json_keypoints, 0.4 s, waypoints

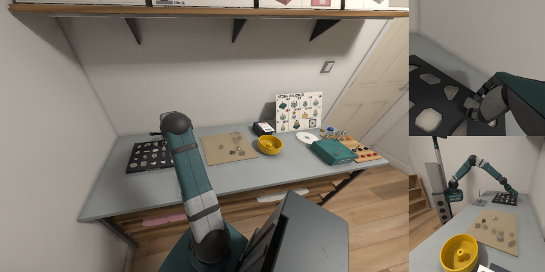R 677 -284 797, 15 16 -98, 73 -68 0, 13, tips 15 28 124, 15 67 126, 6 44 63. Base. Head -51 39. Camera -6 106 1443, 49 -60 -63, -78 -63 0
{"arm": {"points": [659.2, -302.9, 913.8, 665.2, -272.6, 796.7, 689.0, -294.8, 796.7], "thumb": [14.9, 27.9, 124.4], "index": [15.3, 66.6, 126.0], "middle": [6.0, 44.4, 63.0]}, "base": [0.0, 0.0, 0.000], "head": [-0.891, 0.680]}

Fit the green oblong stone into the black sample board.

{"arm": {"points": [658.1, -303.9, 924.3, 663.4, -272.9, 807.2, 688.6, -296.4, 807.2], "thumb": [15.0, 27.1, 124.4], "index": [14.3, 69.1, 126.0], "middle": [6.0, 44.5, 63.0]}, "head": [-0.890, 0.681]}
